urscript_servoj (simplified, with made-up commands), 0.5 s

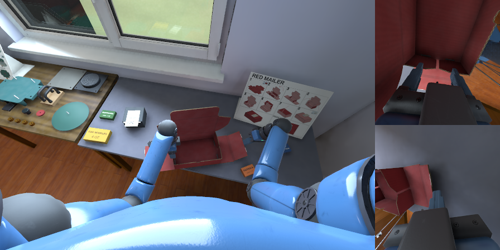R joints 32 10 86 24 -104 -35, 448 -345 61, 8 42 -90, 13 -90 -41, 0. L joints -24 2 103 0 -105 -61, 411 65 86, 0 0 -100, -100 -9 0, 71. Torso joints 717. Base. Head -2 59. Camera 93 -5 867, 51 -2 -86, -4 -100 0
right: servoj([0.5616, 0.1672, 1.4958, 0.4203, -1.8143, -0.6042])
right: rq_move(255)
left: servoj([-0.4230, 0.0352, 1.8043, 0.0003, -1.8396, -1.0618])
left: rq_move(63)
set_torso([0.717])
set_base([0.000, 0.000, 0.0000])
set_head([-0.0398, 1.0351])

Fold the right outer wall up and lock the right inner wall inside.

right: servoj([0.5794, 0.2286, 1.2629, 0.6803, -1.8820, -0.6363])
right: rq_move(254)
left: servoj([-0.4134, 0.0443, 1.7607, 0.0094, -1.8222, -1.0717])
left: rq_move(60)
set_torso([0.716])
set_base([0.000, 0.000, 0.0001])
